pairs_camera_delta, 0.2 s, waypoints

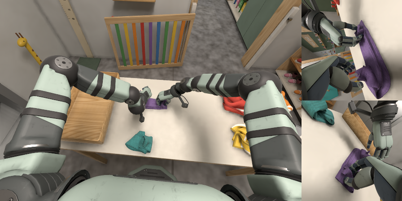R 71 20 777, -1 52 85, -99 -9 4, 16, tips 13 28 104, 17 58 105, 4 55 105, -11 52 102. L -51 -30 749, -43 -7 90, -78 53 -33, 40, tips 12 -13 105, 18 -65 105, 3 -65 105, -11 -66 102. Base. Head 5 58. Camera 686, 0 -53 -85

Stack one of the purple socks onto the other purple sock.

R: position x=+1 y=+1 z=+1 rotation rx=-0.2 ry=-0.3 rz=-0.5 grip=+1 thumb thumb_x=+0 thumb_y=+0 thumb_z=+0 index index_x=+0 index_y=+1 index_z=+0 middle middle_x=+0 middle_y=+1 middle_z=+0 ring ring_x=+0 ring_y=+0 ring_z=+0 | L: position x=-26 y=-21 z=-15 rotation rx=-20.3 ry=+12.5 rz=+5.7 thumb thumb_x=+0 thumb_y=+0 thumb_z=+0 index index_x=+0 index_y=+0 index_z=+0 middle middle_x=+0 middle_y=+0 middle_z=+0 ring ring_x=+0 ring_y=+1 ring_z=-1 | base forward=+0 left=+0 turn_left=+0.0
